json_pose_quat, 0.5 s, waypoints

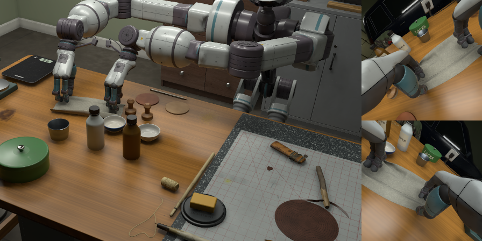R 681 -612 936, 2 1 -100, 98 20 2, 29, tips 21 33 154, 30 82 155, 6 83 155. L 641 -422 935, 1 0 -100, -99 -12 -1, 25, tips 21 -35 153, 30 -81 155, 6 -81 155. Camera 1947 360 1840, -78 -31 -54, -40 91 6
{"right": {"position": [0.681, -0.612, 0.936], "rotation": [0.004, 0.631, 0.776, 0.010], "gripper": 0.029, "thumb": [0.021, 0.033, 0.154], "index": [0.030, 0.082, 0.155], "middle": [0.006, 0.083, 0.155]}, "left": {"position": [0.641, -0.422, 0.935], "rotation": [0.004, -0.749, 0.663, -0.006], "gripper": 0.025, "thumb": [0.021, -0.035, 0.153], "index": [0.030, -0.081, 0.155], "middle": [0.006, -0.081, 0.155]}}

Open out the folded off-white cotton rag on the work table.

{"right": {"position": [0.688, -0.611, 0.933], "rotation": [0.004, 0.630, 0.776, 0.009], "gripper": 0.009, "thumb": [0.022, 0.044, 0.154], "index": [0.029, 0.070, 0.155], "middle": [0.006, 0.073, 0.155]}, "left": {"position": [0.648, -0.421, 0.933], "rotation": [0.004, -0.749, 0.663, -0.004], "gripper": 0.008, "thumb": [0.021, -0.043, 0.153], "index": [0.030, -0.069, 0.155], "middle": [0.006, -0.071, 0.154]}}
